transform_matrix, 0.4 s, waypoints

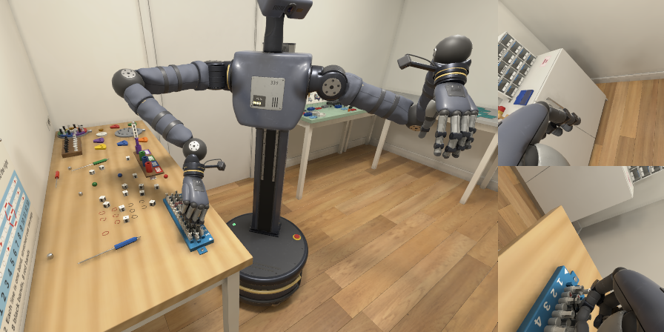R 536 -132 41, 32 -30 -90, 68 74 0, 0, tips 17 41 106, 20 52 108, 6 43 68, -10 41 60, -21 40 55. L 389 459 320, 0 0 -100, -100 0 0, 96, tips 15 12 123, 21 -106 124, 4 -106 125, -13 -107 122, -28 -104 102. Base. Camera 1032 164 530, -86 -21 -47, -25 97 3
right matrix: -0.664 0.676 0.319 0.536 0.608 0.737 -0.295 -0.132 -0.435 -0.002 -0.900 0.041; gripper: 0.000; thumb: 0.017 0.041 0.106; index: 0.020 0.052 0.108; middle: 0.006 0.043 0.068; ring: -0.010 0.041 0.060; little: -0.021 0.040 0.055
left matrix: 0.000 -1.000 0.000 0.389 -1.000 0.000 -0.001 0.459 0.001 0.000 -1.000 0.320; gripper: 0.096; thumb: 0.015 0.012 0.123; index: 0.021 -0.106 0.124; middle: 0.004 -0.106 0.125; ring: -0.013 -0.107 0.122; little: -0.028 -0.104 0.102
base: 0.000 0.000 0.000

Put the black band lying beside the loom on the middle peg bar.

right matrix: -0.664 0.676 0.319 0.540 0.608 0.737 -0.296 -0.137 -0.435 -0.003 -0.901 0.041; gripper: 0.001; thumb: 0.018 0.046 0.105; index: 0.020 0.049 0.106; little: -0.021 0.041 0.055
left matrix: -0.001 -1.000 0.001 0.390 -1.000 0.001 -0.001 0.459 0.001 -0.001 -1.000 0.320
